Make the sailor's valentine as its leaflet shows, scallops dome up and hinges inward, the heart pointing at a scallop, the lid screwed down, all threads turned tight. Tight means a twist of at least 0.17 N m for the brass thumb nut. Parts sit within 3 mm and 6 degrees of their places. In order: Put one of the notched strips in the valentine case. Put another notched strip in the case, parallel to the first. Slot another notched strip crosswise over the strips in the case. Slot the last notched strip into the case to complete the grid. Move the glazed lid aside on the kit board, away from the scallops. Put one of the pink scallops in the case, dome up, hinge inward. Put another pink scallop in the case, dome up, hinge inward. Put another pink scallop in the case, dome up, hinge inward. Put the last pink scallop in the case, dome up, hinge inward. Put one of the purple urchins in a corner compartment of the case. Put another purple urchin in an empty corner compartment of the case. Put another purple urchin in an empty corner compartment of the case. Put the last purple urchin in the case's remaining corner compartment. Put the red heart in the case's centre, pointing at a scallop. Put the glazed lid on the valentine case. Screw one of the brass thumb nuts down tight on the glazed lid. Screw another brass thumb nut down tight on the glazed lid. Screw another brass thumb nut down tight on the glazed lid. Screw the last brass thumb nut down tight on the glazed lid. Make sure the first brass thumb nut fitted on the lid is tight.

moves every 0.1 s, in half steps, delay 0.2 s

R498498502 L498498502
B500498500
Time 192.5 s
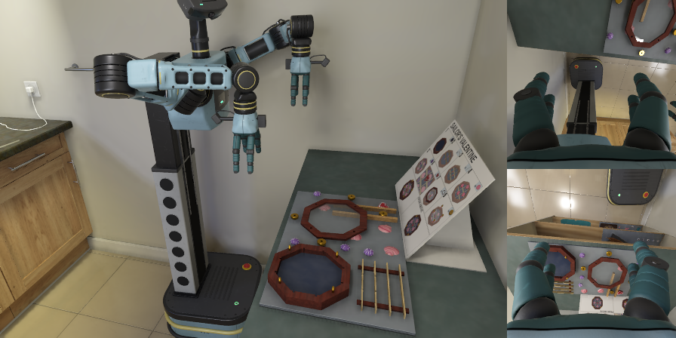C525 R492597474500600500516500599112t519434631i519566631m481566631r481434631e416536462 L535575547500600500484500401112t519566631i519434631m481434631r481566631e525534622

B502492500
B504484500
L498500498 B505475500
B506467500
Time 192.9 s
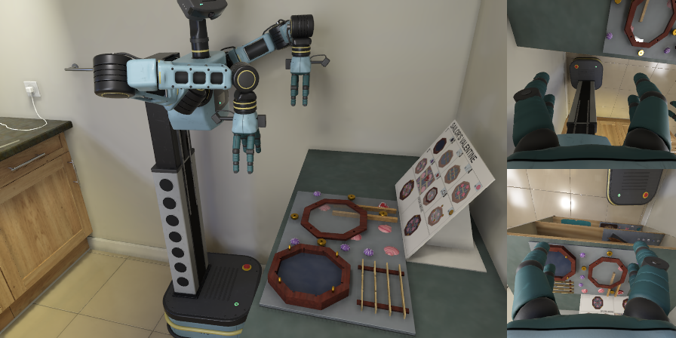C525 R492597473500600500516500599112t519434631i519566631m481566631r481434631e416536461 L535575545500600500484500401112t519566631i519434631m481434631r481566631e525534620

B508459500
B510453499
B511448499
B512445499
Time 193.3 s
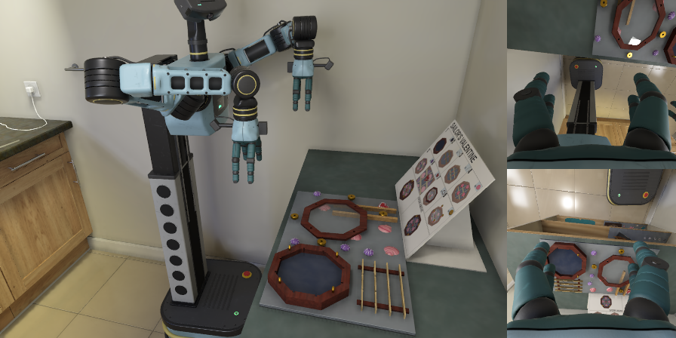C525 R492597458500600500516500599112t519434631i519566631m481566631r481434631e417536448 L535575530500600500484500401112t519566631i519434631m481434631r481566631e526534607

B512441500
B512439500
B513438500
B513439499
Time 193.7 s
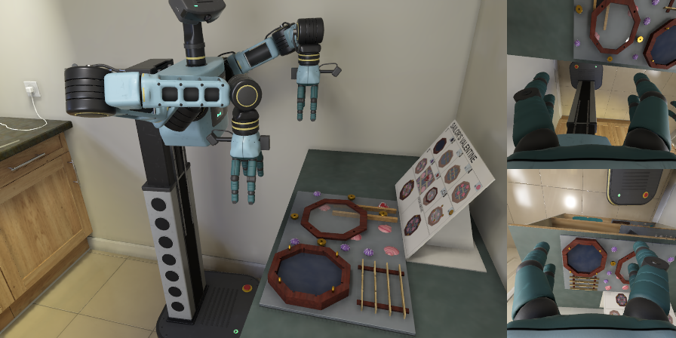C525 R493597434500600500516500599112t519434631i519566631m481566631r481434631e417536425 L537575506500600500483500401112t519566631i519434631m481434631r481566631e527534584

B512440499
B511443500
B511447500
B510452500
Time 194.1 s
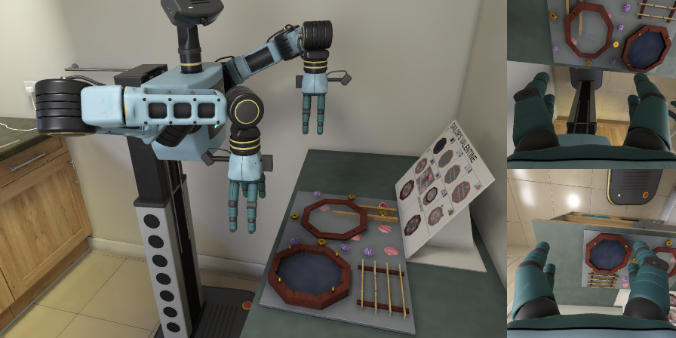C525 R494597407500600500517500599112t519434631i519566631m481566631r481434631e418536399 L537575480500600500483500401112t519566631i519434631m481434631r481566631e528534558

B509458499
B507466500
B506473500
B504481500
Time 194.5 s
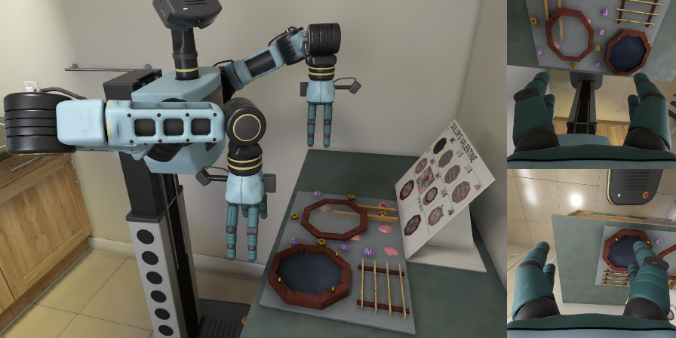C525 R494597388500600500517500599112t519434631i519566631m481566631r481434631e419536379 L538575460500600500483500401112t519566631i519434631m481434631r481566631e529534538

B502490500
hold
hold
hold
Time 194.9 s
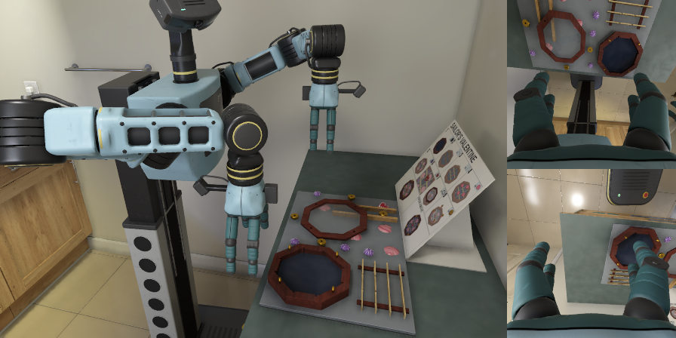C525 R495597381500600500517500599112t519434631i519566631m481566631r481434631e419536370 L538575454500600501483500401112t519566631i519434631m481434631r481566631e529534530

hold
hold
hold
hold
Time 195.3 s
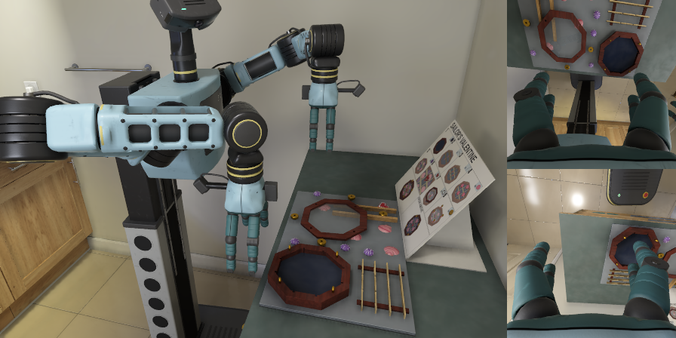C525 R495597382500600500517500599112t519434631i519566631m481566631r481434631e419536370 L538575454500600500483500401112t519566631i519434631m481434631r481566631e529534529

hold
R498500504 L498500504
R498510502e502510498 L498510502e500510496
R498526500e502526500 L498526500e500528496
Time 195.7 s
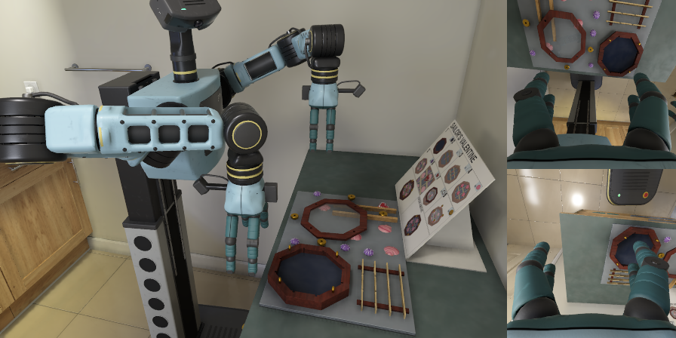C525 R495597382500600500517500599112t519434631i519566631m481566631r481434631e419536370 L538575454500600500483500401112t519566631i519434631m481434631r481566631e529534529

R498544502e502544500 L498544502e500544498
R498554502e502554500 L498556502e500556500
R498556504e502556498 L498558504e500558500
R498550502e502556498 L498550504e500554498
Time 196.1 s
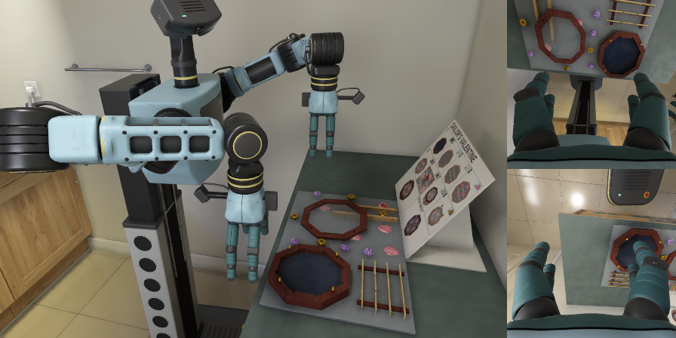C525 R495602381500600500517500599112t519434631i519566631m481566631r481434631e419540370 L538581454500600500483500401112t519566631i519434631m481434631r481566631e529537529

R498534502e500544498 L496534504e498540498
R498516502
L496504502
L498500502
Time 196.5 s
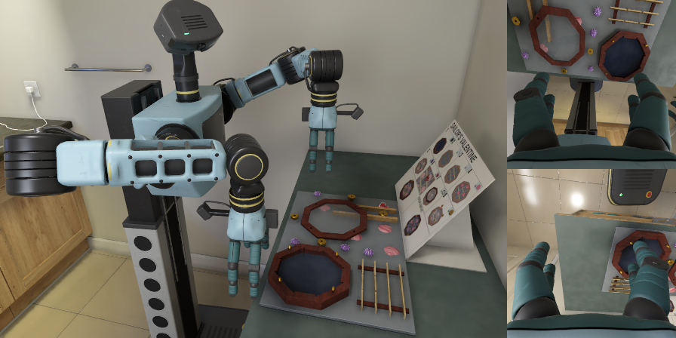C525 R495610381500600500517500599112t519434631i519566631m481566631r481434631e419549370 L538589454500600500483500401112t519566631i519434631m481434631r481566631e529546529

hold
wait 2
R500500504t500511500i500490500m500490500r500510500 L497496530
R502500504t500512500i500488500m500488500r500512500 L498494559
R505500506t500511500i500489500m500489500r500511500 L497494589
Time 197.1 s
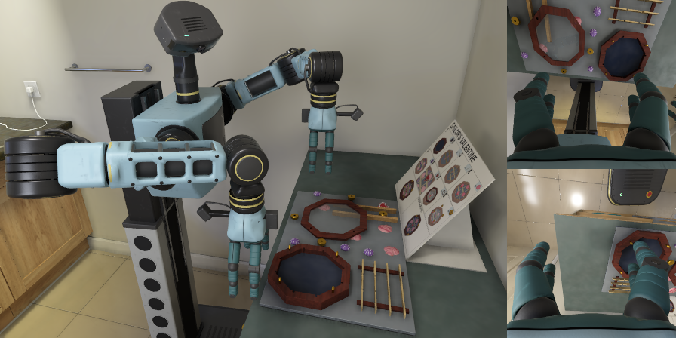C525 R495611382500600500517500599112t519434631i519566631m481566631r481434631e419550370 L538589454500600500483500401112t519566631i519434631m481434631r481566631e529547529

R507500507t500511499i500490499m500490499r500510499 L498496605
R507502507t500511500i500490500m500490500r500510500 L498502619
R509502507t500511500i500489500m500489500r500511500 L499506629
R509502507t500512500i500489500m500489500r500511500 L498510639
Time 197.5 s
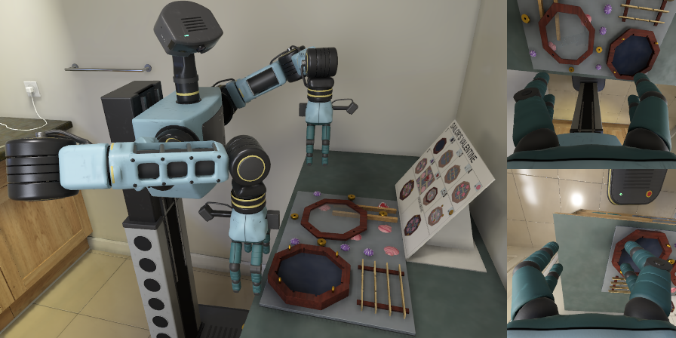C525 R496611382500600500517500599087t519449631i519552631m481552631r481448631e420550369 L538588466500600500483500401112t519566631i519434631m481434631r481566631e530547541

R511500507t500512500i500489500m500489500r500511500 L497512647
R511502509t500512500i500489500m500489500r500511500 L497516653e462530638
R511502509t500512500i500489500m500489500r500511500 L498518657e447534636
R511502509t500512500i500488500m500488500r500512500 L498522659
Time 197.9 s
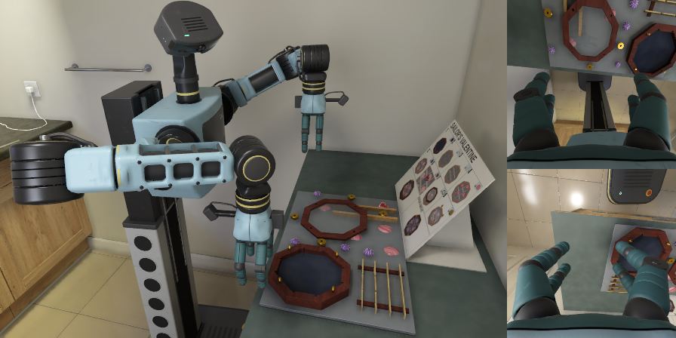C525 R497611383500600500517500599059t519464631i519540631m481540631r481460631e422551368 L537590489501600499483499401112t519566631i519434631m481434631r481566631e528551564

R511502507t500513500i500488500m500488500r500512500 L496524659
R511502507t500508500i500487500m500487500r500513500 L496526657
R511502507t500506500i500488500m500488500r500512500 L495528653
R509502505t500505498i500493498m500493498r500507498 L497530647
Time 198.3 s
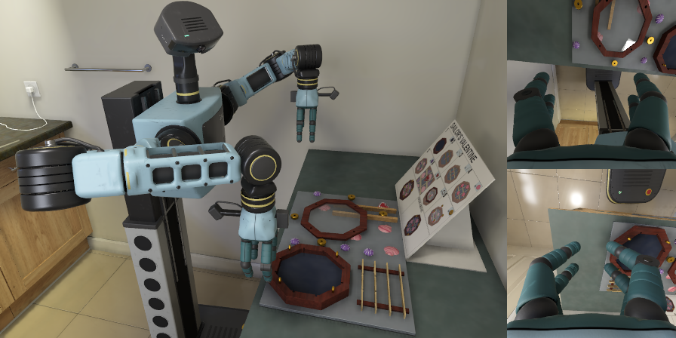C525 R500612384500600500517500599031t519480631i519526632m481526632r481474632e425553366 L536593515501600499483499401112t519566631i519434631m481434631r481566631e517558587

R509502505t500516494i500479491m500479491r500521491 L496532639
R509502505t500505498i500492497m500492497r500508497 L497532629
R509502505t500509496i500484493m500484493r500516493 L496532619
R506502503t500492503i500507504m500507504r500493504 L496532605
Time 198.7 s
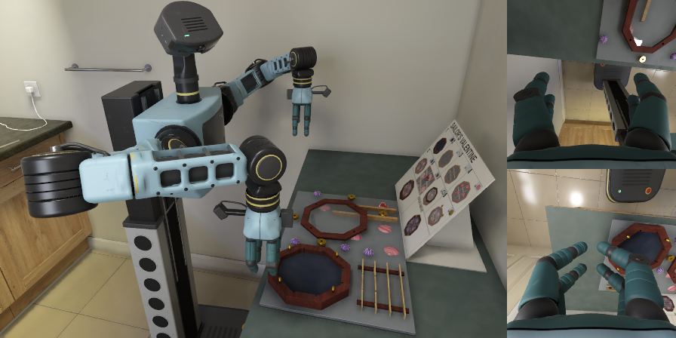C525 R502612385500600500517500599006t519490629i519512629m481512629r481488629e428555364 L536598540500600499483499401112t519566631i519434631m481434631r481566631e499568604

R504500504t500493503 L497530589
R502500502 L498522559
hold
hold
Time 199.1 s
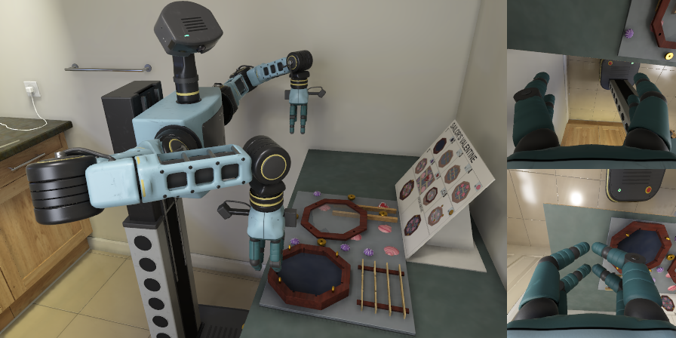C525 R503613386500600500517500599006t519488630i519510630m481510630r481490630e430556363 L535604559500600499483499401112t519566631i519434631m481434631r481566631e483574610

hold
hold
hold
hold
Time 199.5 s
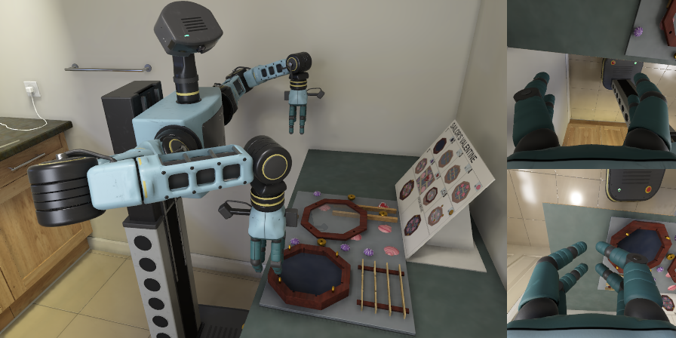C525 R504613386500600500517500599011t519486631i519514631m481513631r481487631e431557363 L535606563500600500483500401112t519566631i519434631m481434631r481566631e481575610

R496498500 L496498502
R496498500
hold
hold
hold
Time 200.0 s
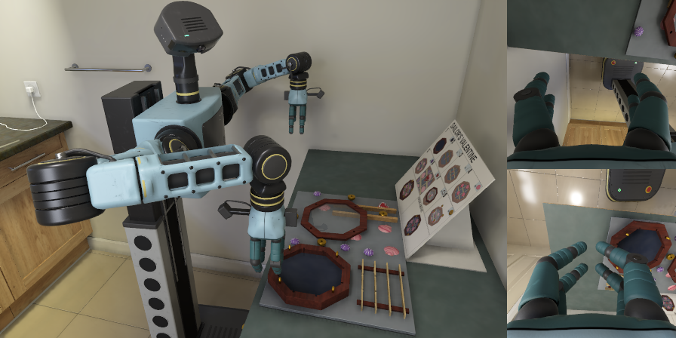C525 R503613386500600500517500599011t519486631i519514631m481513631r481487631e430557363 L535605563500600500483500401112t519566631i519434631m481434631r481566631e481575610

hold
R504504502506496497500
R519510504514490495500e509528489
R535520507523480490500e520554482
R556528515529468487500e533578473
R575538525534454483500e556588472
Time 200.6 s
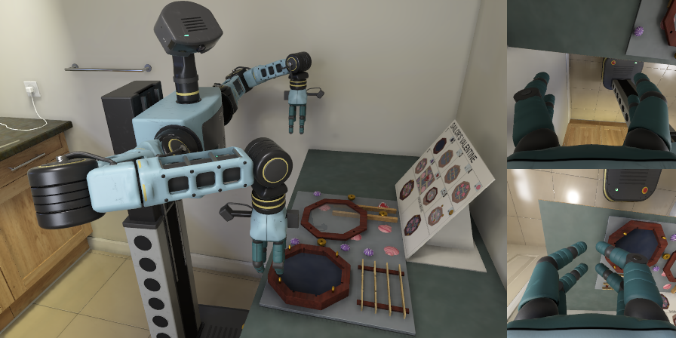C525 R505614386502600505513495599011t519486631i519514631m481513631r481487631e430558363 L535605563500600500483500401112t519566631i519434631m481434631r481566631e481575610

R593544541534440481500
R606548560530428479500e609584485 Le500504500
R616546579520418478500e634566495
R619542589508410477500e650532509
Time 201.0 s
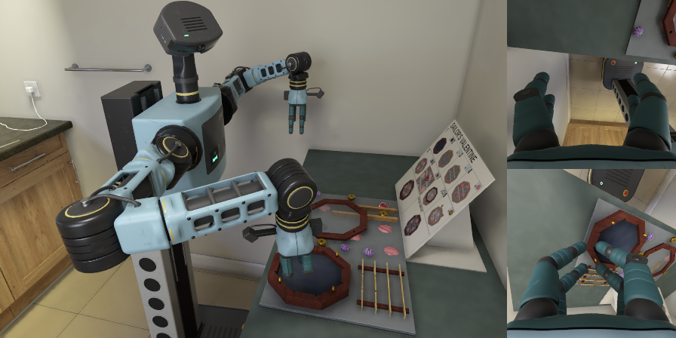C525 R518620392506596526484475595011t519486631i519514631m481513631r481487631e439572358 L535605563500600500483500401112t519566631i519434631m481434631r481566631e481575610

R617534589494406479500e657502525
R608524576482406480500e652472537
R598514557470412481500e637448549 Le502500500
R586502532462422484500e618432557
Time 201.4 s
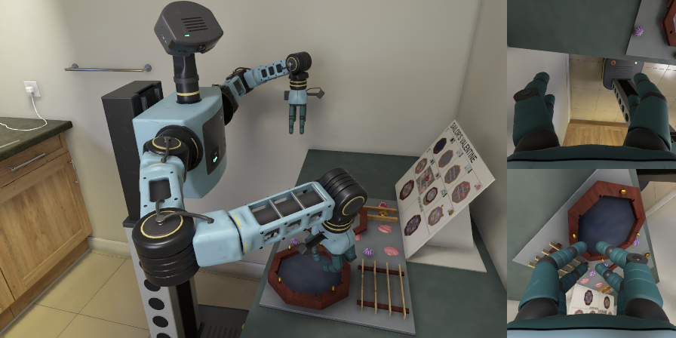C525 R539628407499594533435475572011t519486631i519514631m481513631r481487631e464581360 L535605563500600500483500401112t519566631i519434631m481434631r481566631e481576610

R573492509458434486500e594426557 L496498500
R560484494461448488500e565430550
R543482488469464491500e542446538
R525486489479480494500e522466524
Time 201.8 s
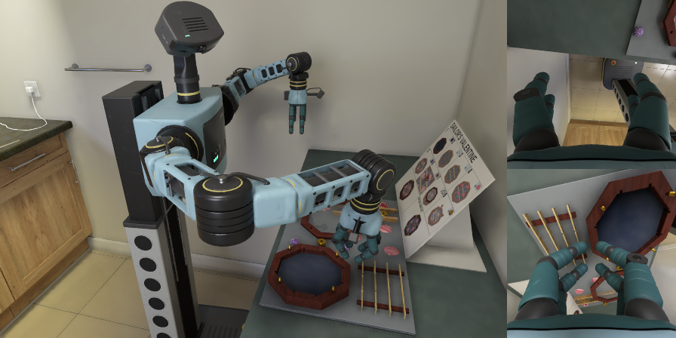C525 R554628412497599512408492538011t519486631i519514631m481513631r481487631e486571369 L535605563500600500483500401112t519566631i519434631m481434631r481566631e481577610

hold
R502496496
R498498498500498498500
hold
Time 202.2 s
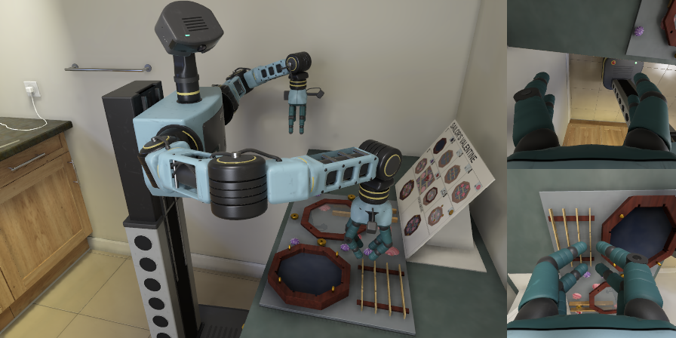C525 R558626411499600500404499527011t519486631i519514631m481513631r481487631e491564374 L535605563500600500483500401112t519566631i519434631m481434631r481566631e481576610

hold
R498518498
R498536498
R498562498
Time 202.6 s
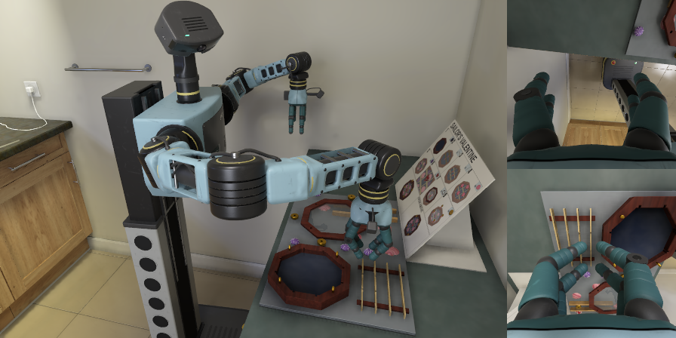C525 R558626410500600500403500526011t519486631i519514631m481513631r481487631e491564374 L535605563500600500483500401112t519566631i519434631m481434631r481566631e481576610

R498574498
R498582498
R498576498
R498564498
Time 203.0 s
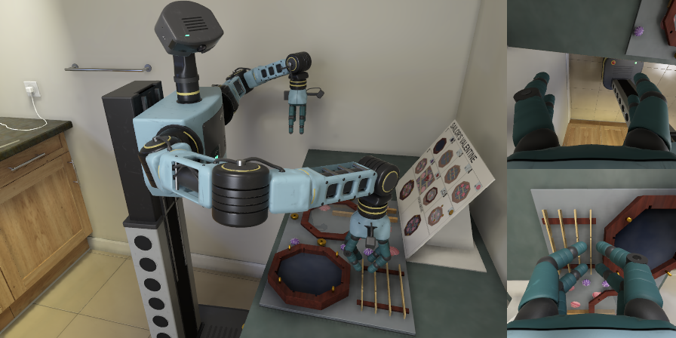C525 R559637410500600500403500526011t519486631i519514631m481513631r481486631e492567374 L535605563500600500483500401112t519566631i519434631m481434631r481566631e481576610

R498548500
R496530500
hold
hold
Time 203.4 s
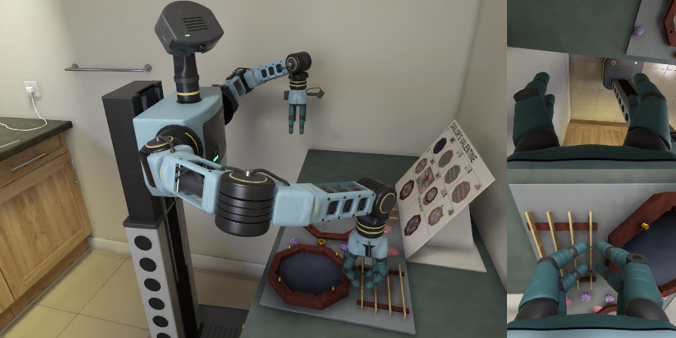C525 R559648410500600500403500526011t519486631i519514631m481513631r481487631e493572375 L535605563500600500483500401112t519566631i519434631m481434631r481566631e481576610

hold
R502512498
R506526495
R506530495
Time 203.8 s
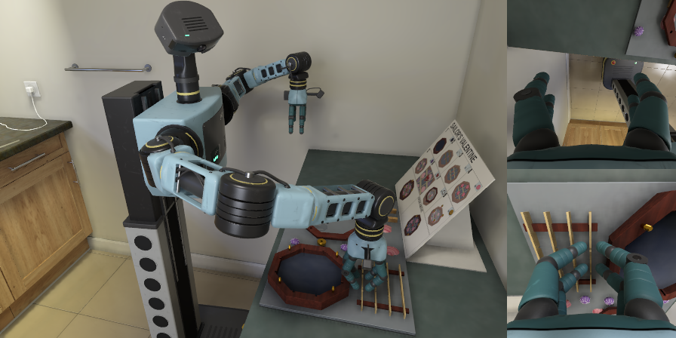C525 R558649410500600500403500526011t519486631i519514631m481513631r481487631e493573375 L535605563500600500483500401112t519566631i519434631m481434631r481566631e481576610

R502522498
hold
hold
R498500500
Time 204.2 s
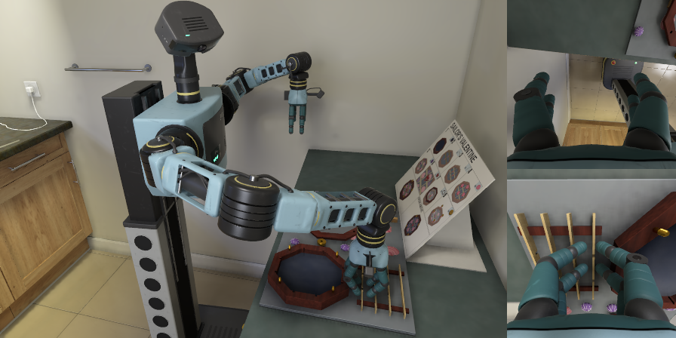C525 R559653410500600500403500526011t519486631i519514631m481513631r481487631e495575376 L535605563500600500483500401112t519566631i519434631m481434631r481566631e481576610

hold
Rm500501500
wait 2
Rt500505500i500495500m500496500r500505500
R494498501
Rt500505500i500495500m500495500r500505500
R494498501t500505500i500495500m500495500r500505500
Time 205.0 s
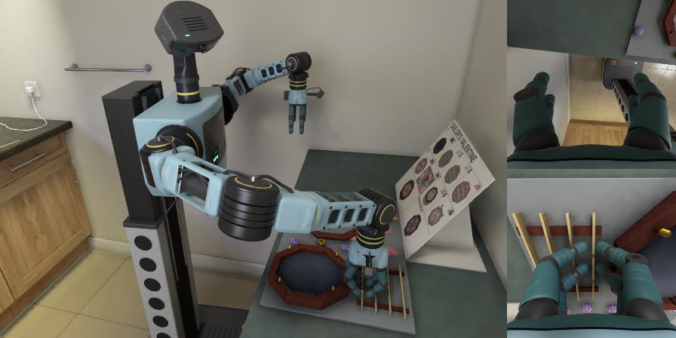C525 R559654410500600500403500526007t519489631i519512631m481512631r481488631e495575376 L535605563500600500483500401112t519566631i519434631m481434631r481566631e481576610

Rt500505500i500494500m500495500r500505500
Rt500501499i500497499m500499499r500502499
Rt500505497i500490495m500492496r500508496
Rt500510495i500484491m500484492r500515492
